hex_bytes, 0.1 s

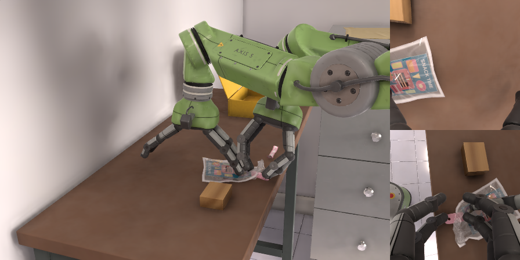R 114 363 745, -37 86 -35, -87 -19 45, 24, tips 18 -21 146, 18 20 146, -18 20 146, -18 -20 146. L -17 381 805, -10 100 -1, -96 -9 27, 126, tips 18 101 127, 18 -102 128, -18 -103 128, -18 102 129. Base. Camera 1175, -1 35 94, 100 3 0

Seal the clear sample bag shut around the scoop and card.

8007EC7FD800800800E1F800800800800800800800800800800800800800800800800800800000800800800800800800800800800800800800800800800
